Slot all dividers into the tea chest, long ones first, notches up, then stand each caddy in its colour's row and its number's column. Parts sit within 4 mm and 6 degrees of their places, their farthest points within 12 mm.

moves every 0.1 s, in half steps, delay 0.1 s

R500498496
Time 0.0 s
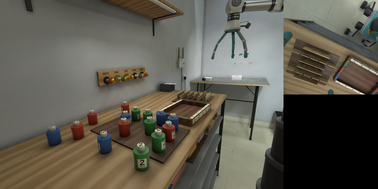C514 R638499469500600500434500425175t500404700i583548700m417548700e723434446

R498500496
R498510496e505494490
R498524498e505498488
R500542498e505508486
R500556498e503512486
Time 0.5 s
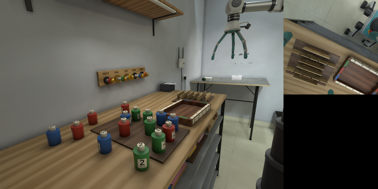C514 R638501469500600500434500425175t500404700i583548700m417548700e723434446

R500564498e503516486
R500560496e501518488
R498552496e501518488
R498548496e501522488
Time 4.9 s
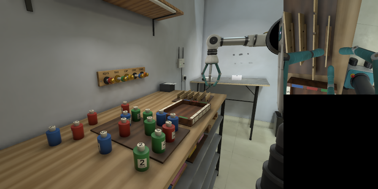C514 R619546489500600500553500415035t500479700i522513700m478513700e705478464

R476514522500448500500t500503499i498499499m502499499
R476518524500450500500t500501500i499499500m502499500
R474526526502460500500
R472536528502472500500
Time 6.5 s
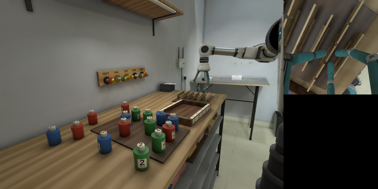C514 R611558498500600500582500442022t500483700i515509700m485509700e695496470

R502546494t500506500i495497500m505497500
R502542496t500506500i495497500m505497500
R500528496t500506500i495497500m505497500
Rt500506500i495497500m505497500
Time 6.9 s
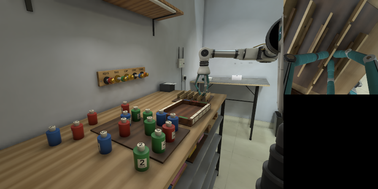C514 R612564498500600500582500442010t500489700i510506700m490506700e696497470

Rt500501500i495497500m505497500
Ri500499499m505496499
Rt500508497i494495497m506495497
Rt500518493i484490492m514491492
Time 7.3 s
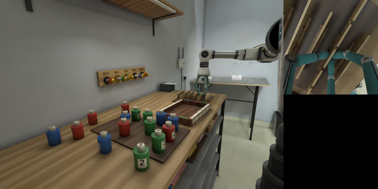C514 R612566498500600500582500442004t500490700i507504700m495504700e696497469

R500498498t500525489i475485487m523485487
R500496498t500524489i475483486m524483486
R500484498t500523490
R500470498t500522491
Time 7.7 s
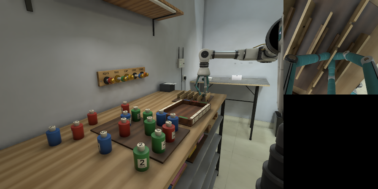C514 R612566498500600500582500442000t500493699i504504699m497504699e696497469

R498452496m523482487
R498444496
R498454496
hold
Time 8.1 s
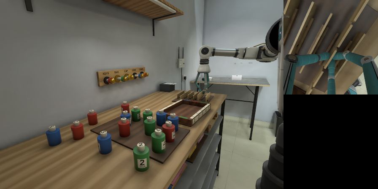C514 R611559498500600500582500442000t500493699i504504699m497504699e696496470

Ri477482487
R500494498
hold
Ri477481487m522481487
hold
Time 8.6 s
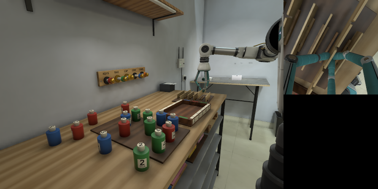C514 R612557498500600500582500442000t500493699i504504699m496504699e695496470

hold
R500496496
hold
R498494496
R498496496
Ri478481487m522480486
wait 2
R491480483
